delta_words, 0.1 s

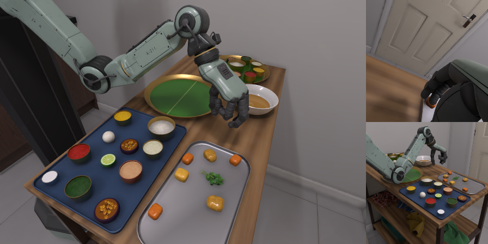R 135 355 445, 1 100 1, 73 -1 -68, 46, tips 19 24 149, 30 89 150, 8 89 150, -14 48 79. Base. Camera 456, 2 65 76, 100 -4 0

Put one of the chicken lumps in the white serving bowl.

R left 33 down 4 near 40 cw 4 tipleft 1 open 1t500499500i500500500m500500500r500500500 B500500500
